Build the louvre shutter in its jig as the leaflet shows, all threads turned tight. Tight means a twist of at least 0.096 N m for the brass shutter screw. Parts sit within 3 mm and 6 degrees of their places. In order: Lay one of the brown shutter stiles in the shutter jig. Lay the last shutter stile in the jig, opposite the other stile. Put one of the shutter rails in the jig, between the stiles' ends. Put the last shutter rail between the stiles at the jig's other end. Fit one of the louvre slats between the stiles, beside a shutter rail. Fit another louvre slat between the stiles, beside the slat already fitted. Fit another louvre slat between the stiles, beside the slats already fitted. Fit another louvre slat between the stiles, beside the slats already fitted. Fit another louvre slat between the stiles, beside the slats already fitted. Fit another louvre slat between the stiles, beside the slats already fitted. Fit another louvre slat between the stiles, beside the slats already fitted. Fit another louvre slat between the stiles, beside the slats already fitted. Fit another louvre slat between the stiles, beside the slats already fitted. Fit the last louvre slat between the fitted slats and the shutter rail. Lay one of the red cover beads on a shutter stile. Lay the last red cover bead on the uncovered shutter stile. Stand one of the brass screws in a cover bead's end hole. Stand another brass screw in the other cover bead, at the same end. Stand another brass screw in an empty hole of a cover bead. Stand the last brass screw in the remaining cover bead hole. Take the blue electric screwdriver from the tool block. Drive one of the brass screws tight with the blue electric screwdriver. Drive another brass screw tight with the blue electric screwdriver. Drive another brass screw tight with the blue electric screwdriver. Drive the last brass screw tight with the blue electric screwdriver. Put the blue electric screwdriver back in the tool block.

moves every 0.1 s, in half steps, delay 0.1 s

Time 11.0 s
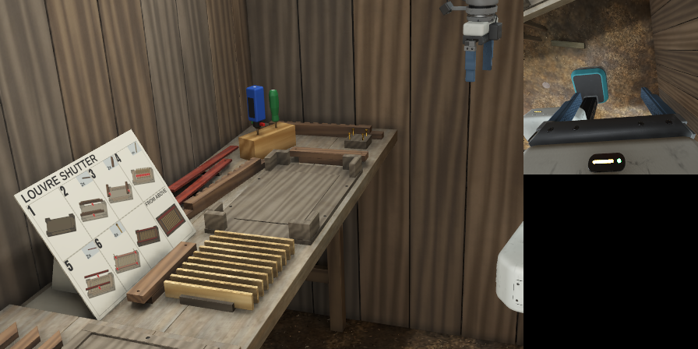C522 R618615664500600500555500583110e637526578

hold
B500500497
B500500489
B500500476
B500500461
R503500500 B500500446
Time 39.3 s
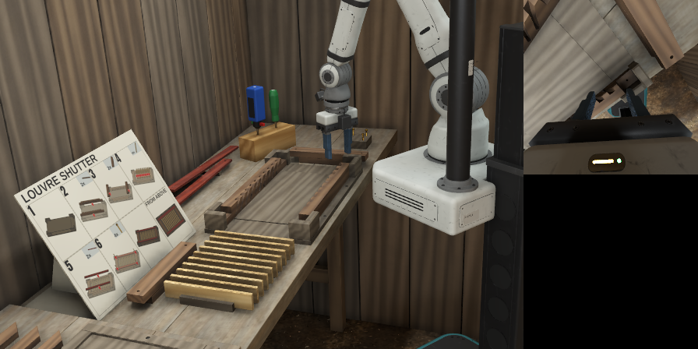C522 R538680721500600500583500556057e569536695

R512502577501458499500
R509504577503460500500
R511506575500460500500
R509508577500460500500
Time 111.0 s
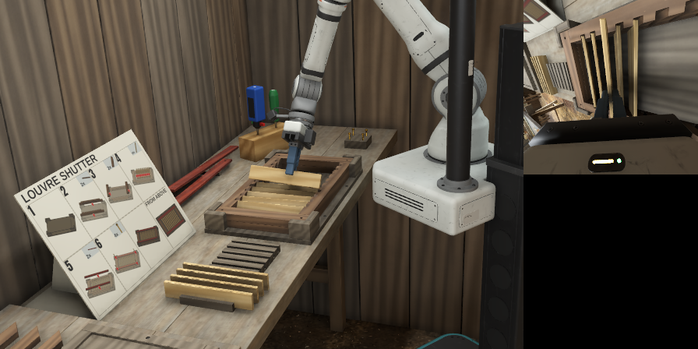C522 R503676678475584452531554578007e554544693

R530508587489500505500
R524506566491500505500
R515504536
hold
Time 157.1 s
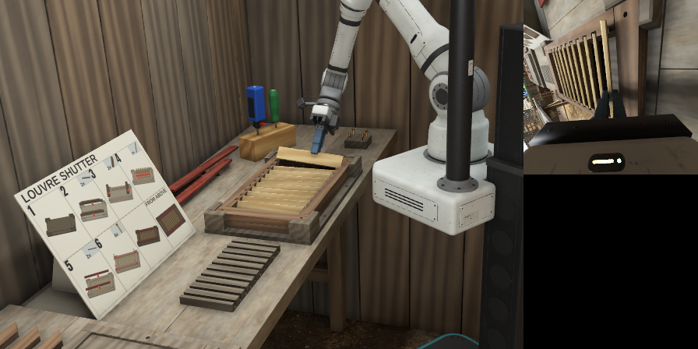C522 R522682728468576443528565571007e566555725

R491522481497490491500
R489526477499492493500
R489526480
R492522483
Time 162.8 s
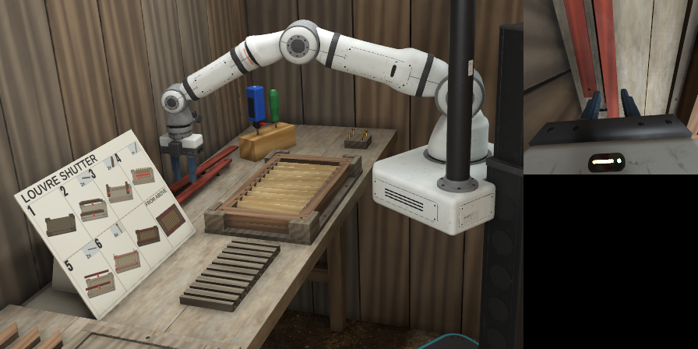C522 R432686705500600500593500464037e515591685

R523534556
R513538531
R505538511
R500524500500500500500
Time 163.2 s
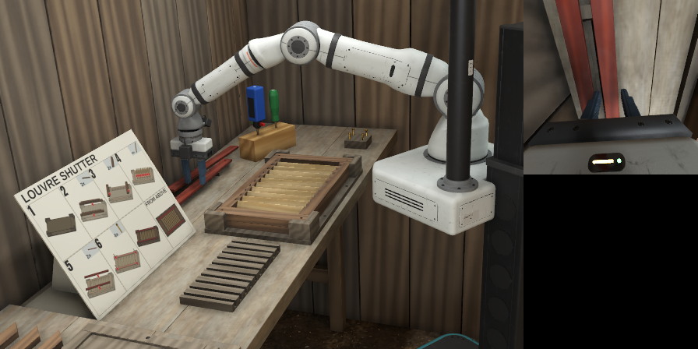C522 R436694715500600500593500464037e516593692

hold
hold
R500498500500500500482
hold
hold
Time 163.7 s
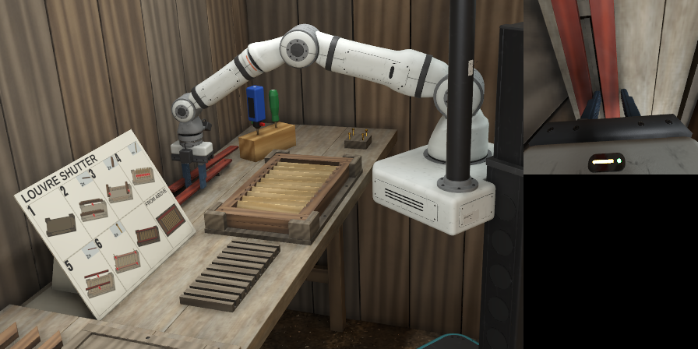C522 R435696715500600500593500464037e516595692

hold
hold
hold
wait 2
R503476497
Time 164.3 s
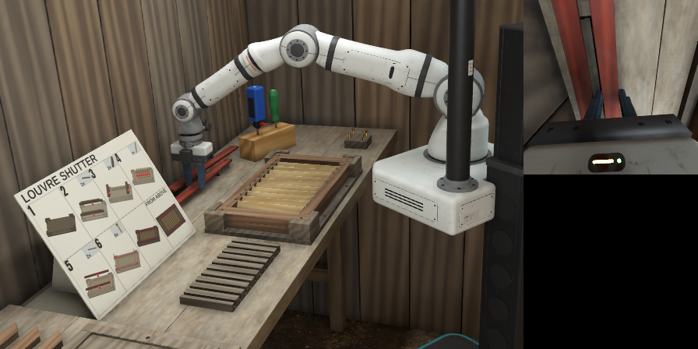C522 R435696715500600500593500464029e516595692

R511452495
R536444485
R563458473
R582474464
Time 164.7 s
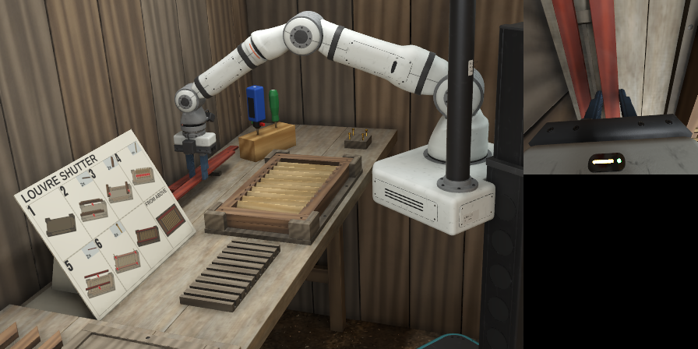C522 R438688714500600500593500464029e518587691

R590484461
R593482461
R592478460
R590480458
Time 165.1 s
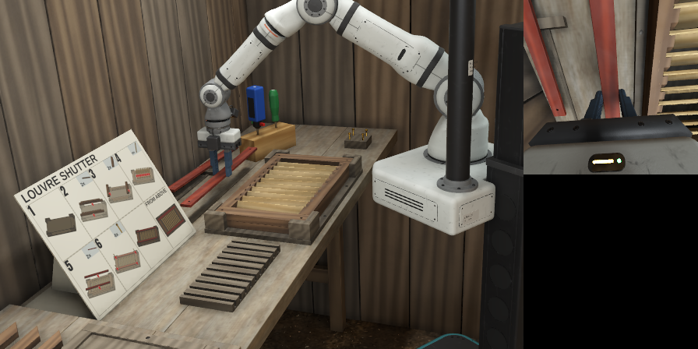C522 R458684706499600500593501464029e527568687

R589490460
R576498466
R557502476
R531502487
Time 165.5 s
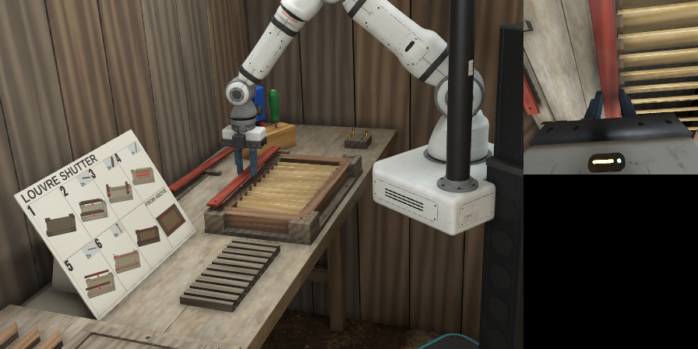C522 R475682698499600500593501464029e537556683

hold
hold
hold
R499506501496500501500
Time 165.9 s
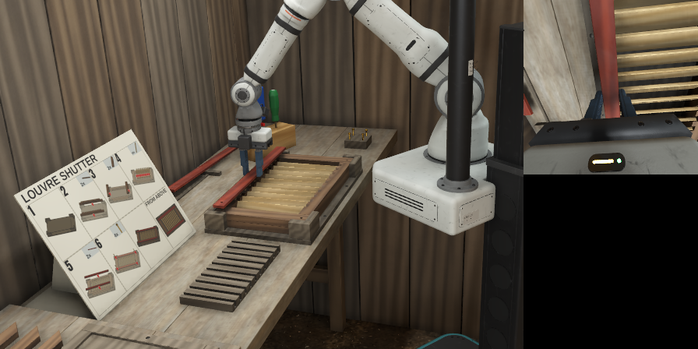C522 R478682697500600500593500464029e538554683

R498512504494500503500
R500510508
R501504510497500503500
R503500509
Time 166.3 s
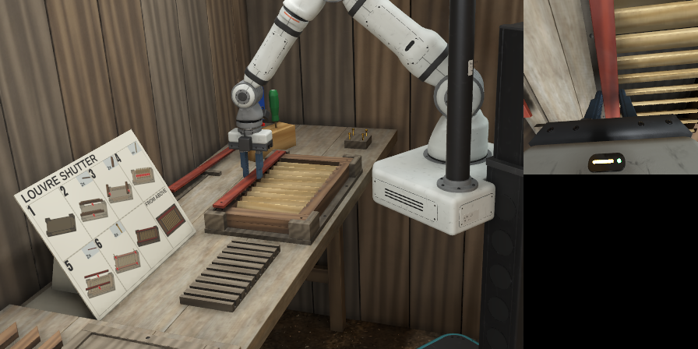C522 R478684698499600497593500464029e537555684

R503500506
R501504504501500499500
R500508503504500499500
R500510503504500499500
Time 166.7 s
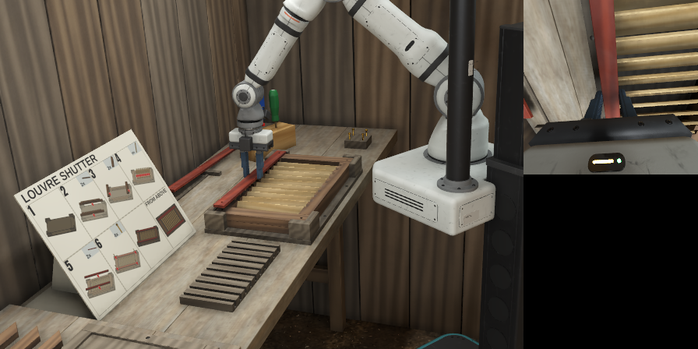C522 R478685699499600497593500464029e538555685

R500508503504500499500
R499504501
R496502501
hold
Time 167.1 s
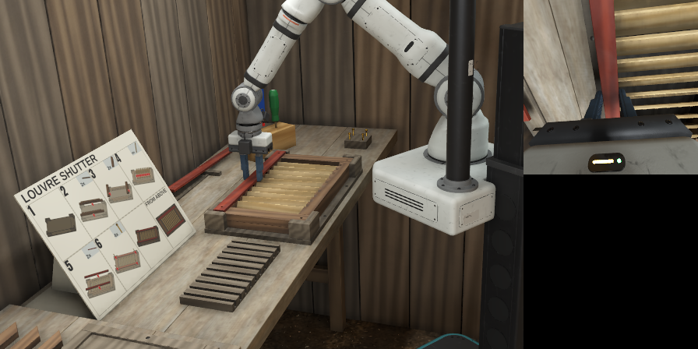C522 R478686699499600500593501464029e536556684

hold
R497500500500500500516
hold
hold
hold
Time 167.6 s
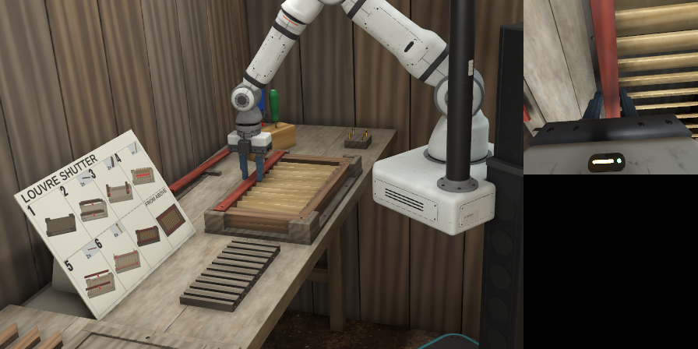C522 R477686699500600500593500464037e536556684

R500500500
hold
hold
hold
R497472500500500500540
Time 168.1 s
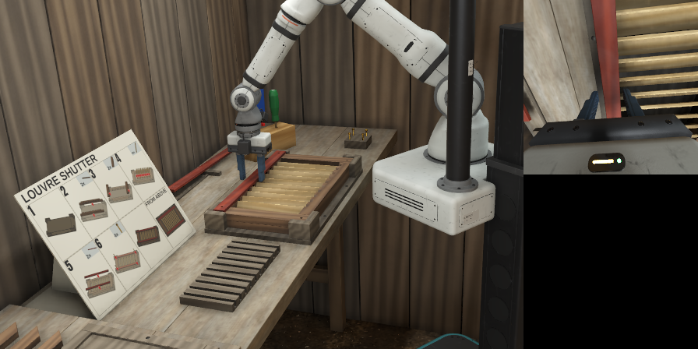C522 R477686699500600500593500464045e536557684

R490448504500500500540
R467448518500500500540
R441468534500500500539
R418492548
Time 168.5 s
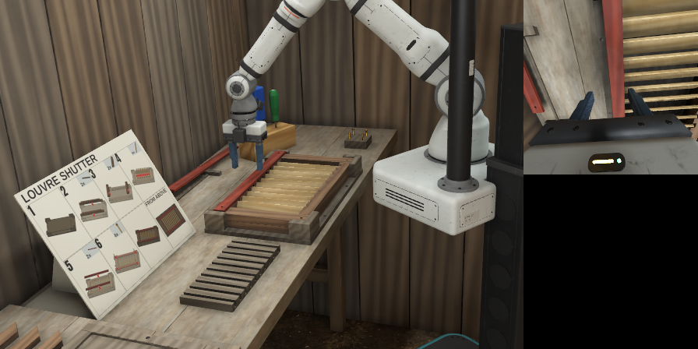C522 R473678701500600500593500464067e538554684

R407504553
R402510554
R402512554
R402512554
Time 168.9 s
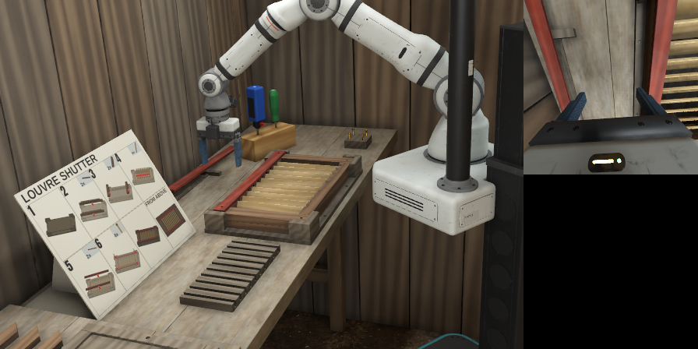C522 R453678712500600499593500464093e529566689

R407510553
R420508546
R438506534
R467502518
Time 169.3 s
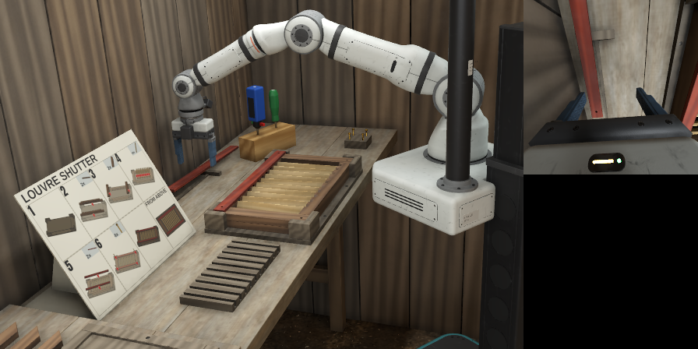C522 R436681722500600499593499464093e519587695

R489500505
hold
hold
R519510520
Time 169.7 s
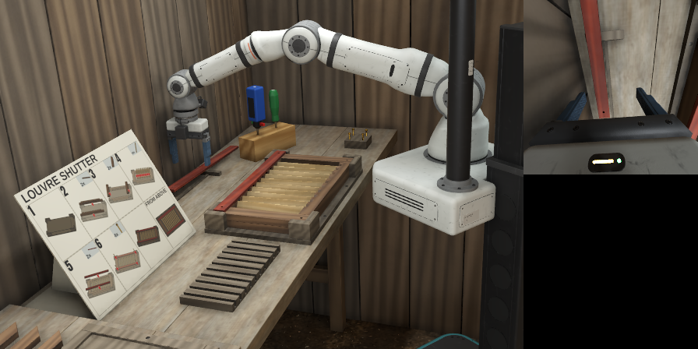C522 R433681723500600500593500464093e517593696

R541520541
R548522554500502500500
R540518553
R527516566
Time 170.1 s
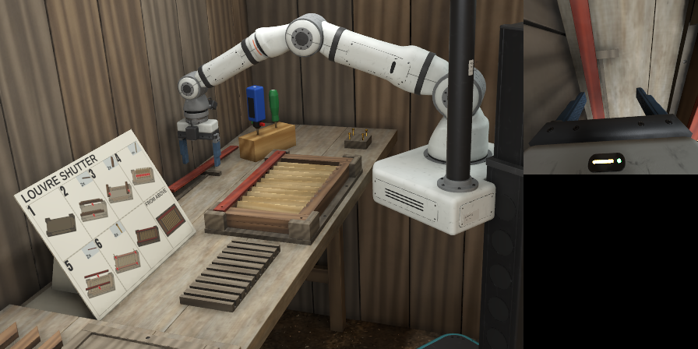C522 R439684730500600500593500463093e520590699

R519518581
R513526589
R509534579
R506540550
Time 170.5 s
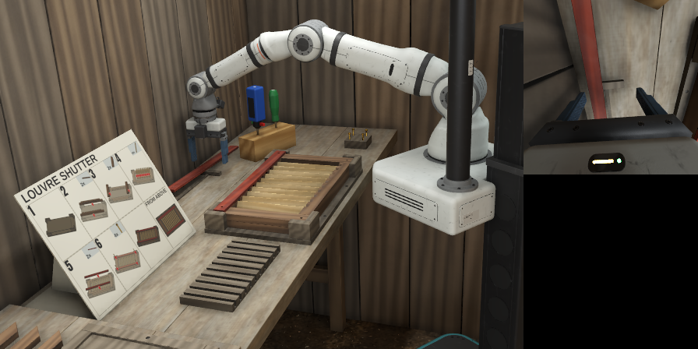C522 R444689747500600499593500463093e522595708

R504542521
R500530503
hold
hold
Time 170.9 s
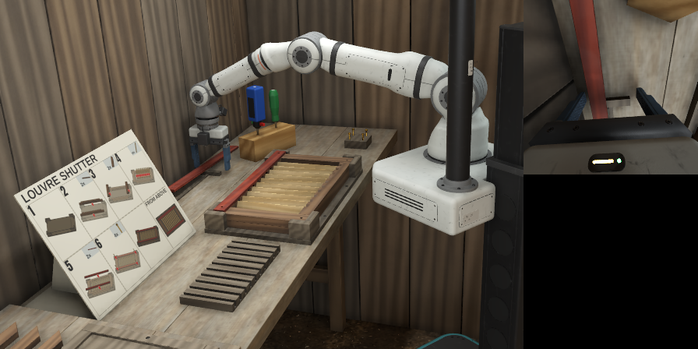C522 R444696752500600500593500463093e521604712

R501498499500500500460
R500500500500500500460
R500500500500500500460
R500500500500500500460
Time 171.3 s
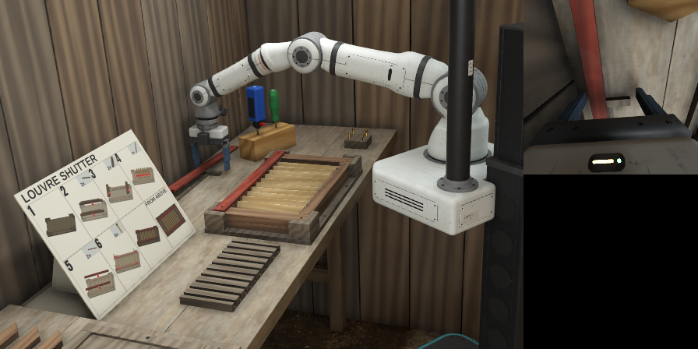C522 R444696752500600500593500463087e521604712

R501498499500500500460
R501498499500500500460
R500500500500500500460
R500500500500500500464
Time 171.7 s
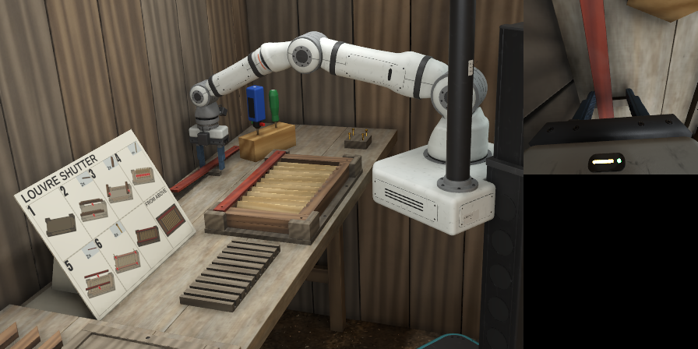C522 R444696752500600500593500463051e521604712

hold
hold
hold
hold
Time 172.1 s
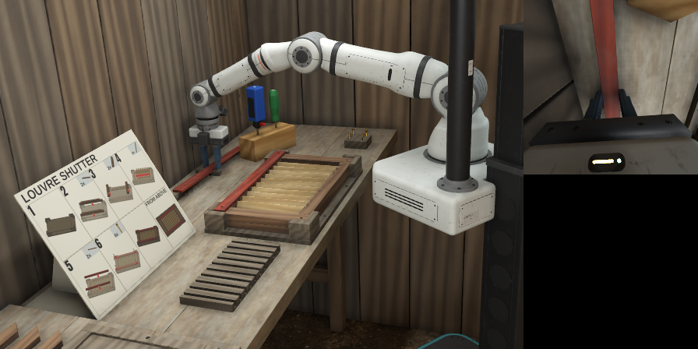C522 R444696752500600500593500463029e521604712

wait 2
R499468496
R498436486
R491412462
R486414436501500499500
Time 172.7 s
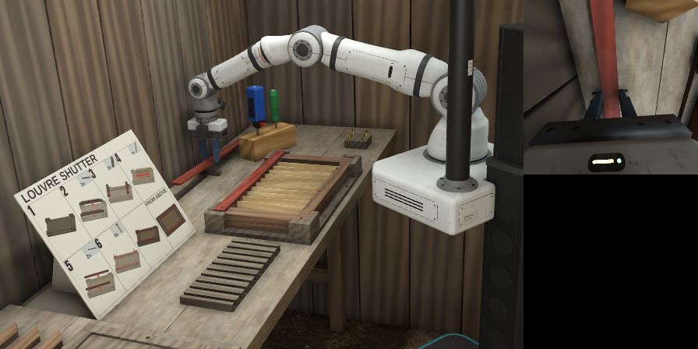C522 R444688750500600500593500463029e522599711

R485420418
R491430409503500497500
R504438402
R515448397501498499500
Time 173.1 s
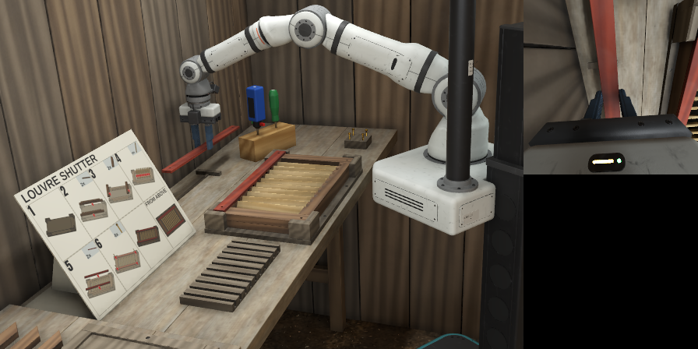C522 R442674736500600501593500463029e523585701

R532458398
R545468399501500499500
R557482404
R567492408501500499500
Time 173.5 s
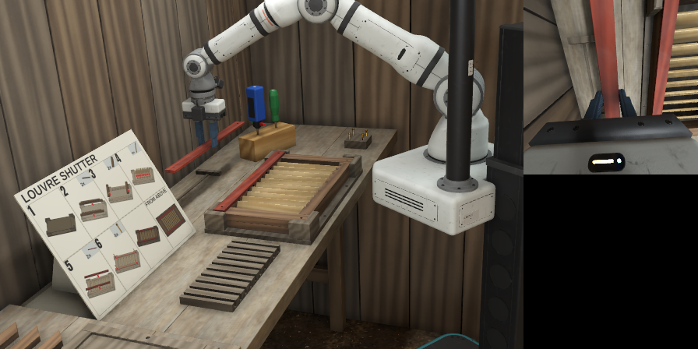C522 R449665712501600503593500464029e528568689

R577500416
R584506420
R589514429
R593518436
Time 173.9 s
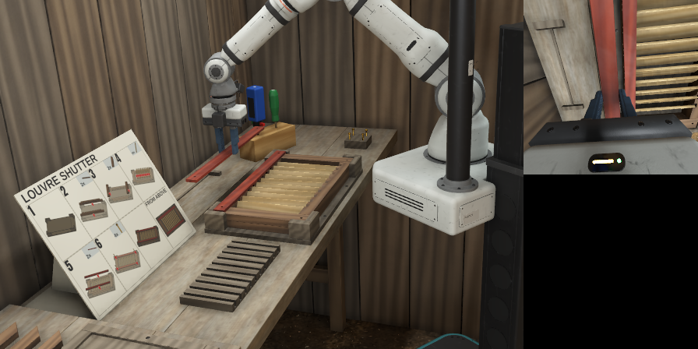C522 R465665695501600503593500464029e538554680

R599522444501500499500
R603524452
R606526460
R607528470
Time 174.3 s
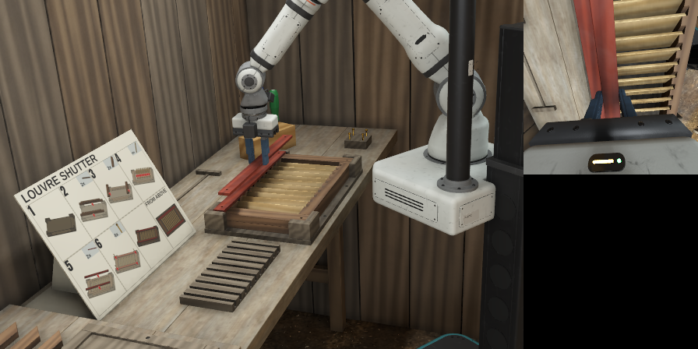C522 R486670684501600504593500464029e547545674

R609530479
R611532486
R610532494
R608532500
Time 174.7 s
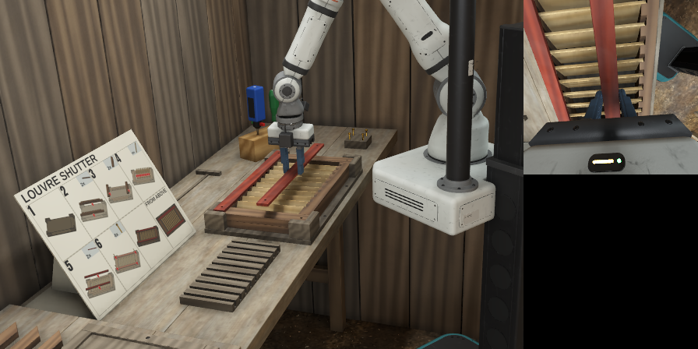C522 R506676680501600504593500464029e555539672

R590528502
R569522503
R538512502
hold
